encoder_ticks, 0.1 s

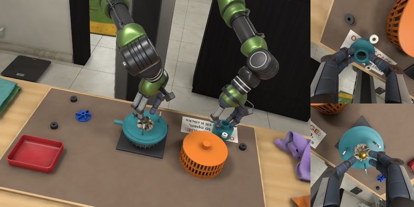R joints -17 18 61 34 -94 67, 490 -34 122, 4 -5 -100, 62 -79 7, 28, tips 0 -22 146, 12 23 146, -12 23 147. L joints 10 7 67 38 -75 85, 477 235 72, -1 5 -100, 26 -96 -5, 26, tips 0 22 145, 12 -22 146, -12 -22 146. Torso joints 823. Base. Camera 1149 -153 740, -74 16 -65, 10 99 12
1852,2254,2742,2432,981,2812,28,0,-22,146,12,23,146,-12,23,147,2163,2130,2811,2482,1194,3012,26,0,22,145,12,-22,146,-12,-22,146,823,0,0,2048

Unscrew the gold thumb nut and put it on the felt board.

1853,2264,2696,2433,1011,2791,8,0,-14,146,12,12,146,-12,13,147,2163,2129,2813,2482,1193,3012,11,0,14,142,12,-15,145,-12,-16,144,823,0,0,2048
